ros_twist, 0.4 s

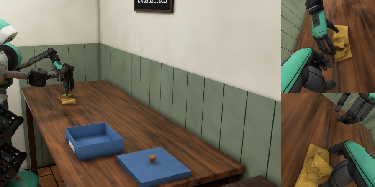R 439 261 55, 0 -1 -100, -12 99 -1, 96, tips 16 -12 123, 21 103 125, 4 106 126, -13 107 121, -28 101 104. L 373 402 120, 0 1 -100, -68 73 1, 30, tips 15 -25 124, 21 -69 125, 4 -69 125, -13 -70 121, -28 -72 109. Base. Camera 753 -1989 661, 9 96 -27, 100 -9 1

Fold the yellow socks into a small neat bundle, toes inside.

right_twist: {linear: {x: 0.040, y: -0.130, z: 0.123}, angular: {x: 0.00, y: -0.01, z: -0.22}}
right_gripper: {position: 0.096}
right_thumb: {thumb_x: 0.000, thumb_y: 0.000, thumb_z: 0.000}
right_index: {index_x: 0.000, index_y: 0.000, index_z: 0.000}
right_middle: {middle_x: 0.000, middle_y: 0.000, middle_z: 0.000}
right_ring: {ring_x: 0.000, ring_y: 0.000, ring_z: 0.000}
right_little: {little_x: 0.000, little_y: 0.000, little_z: 0.000}
left_twist: {linear: {x: 0.003, y: -0.005, z: 0.000}, angular: {x: 0.00, y: 0.00, z: -0.02}}
left_gripper: {position: 0.030}
left_thumb: {thumb_x: 0.000, thumb_y: 0.000, thumb_z: 0.000}
left_index: {index_x: 0.000, index_y: 0.000, index_z: 0.000}
left_middle: {middle_x: 0.000, middle_y: 0.000, middle_z: 0.000}
left_ring: {ring_x: 0.000, ring_y: 0.000, ring_z: 0.000}
left_little: {little_x: 0.000, little_y: 0.000, little_z: 0.000}
cmd_vel: {linear: {x: 0.000, y: 0.000}, angular: {z: 0.000}}
